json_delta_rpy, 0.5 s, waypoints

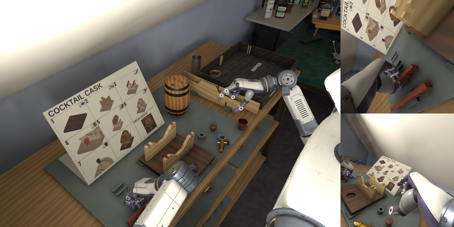R 445 -306 1010, 34 55 -76, 74 34 58, 46, tips 15 5 125, 15 88 125, 6 44 74, -10 41 66, -21 39 60. L 471 150 854, 0 38 -93, -100 0 0, 6, tips 16 -38 125, 21 -60 124, 4 -58 123, -13 -69 122, -28 -71 109. Camera 118 442 1653, 48 -58 -66, -77 -63 0

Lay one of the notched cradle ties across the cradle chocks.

{"right": {"position": {"x": -0.2, "y": -0.1, "z": 0.1}, "thumb": {"thumb_x": 0.0, "thumb_y": 0.3, "thumb_z": 0.0}, "index": {"index_x": 0.0, "index_y": 0.7, "index_z": -0.1}, "middle": {"middle_x": 0.0, "middle_y": 0.1, "middle_z": -0.5}, "ring": {"ring_x": -0.1, "ring_y": 0.1, "ring_z": -0.5}, "little": {"little_x": 0.3, "little_y": -0.1, "little_z": -0.2}}, "left": {"position": {"x": 0.3, "y": -1.6, "z": 13.7}, "rotation": {"roll": 0.0, "pitch": -0.1, "yaw": -0.2}, "grip": 0.00, "thumb": {"thumb_x": 3.5, "thumb_y": -29.4, "thumb_z": -13.1}, "index": {"index_x": -0.8, "index_y": 13.6, "index_z": -5.8}, "middle": {"middle_x": 0.9, "middle_y": 12.9, "middle_z": -7.8}, "ring": {"ring_x": 0.0, "ring_y": 0.1, "ring_z": 0.0}, "little": {"little_x": 0.1, "little_y": 0.1, "little_z": 0.0}}}
